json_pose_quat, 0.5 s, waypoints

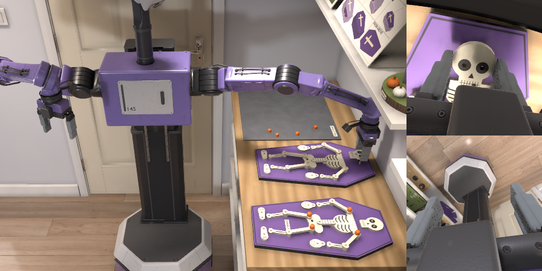R 343 -268 286, 0 0 -100, -38 -93 0, 94. L 196 830 62, 0 0 -100, 100 -1 0, 57. Base. Camera 1558 216 1146, -81 0 -59, 0 100 -1
{"right": {"position": [0.343, -0.268, 0.286], "rotation": [0.000, -0.981, 0.193, -0.001], "gripper": 0.094}, "left": {"position": [0.196, 0.830, 0.062], "rotation": [0.001, -0.711, -0.704, -0.001], "gripper": 0.057}, "base": [0.000, 0.000, 0.000]}

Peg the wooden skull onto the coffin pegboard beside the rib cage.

{"right": {"position": [0.343, -0.267, 0.286], "rotation": [-0.001, -0.980, 0.197, -0.001]}, "left": {"position": [0.198, 0.830, 0.048], "rotation": [0.001, -0.711, -0.703, 0.001], "gripper": 0.047}}
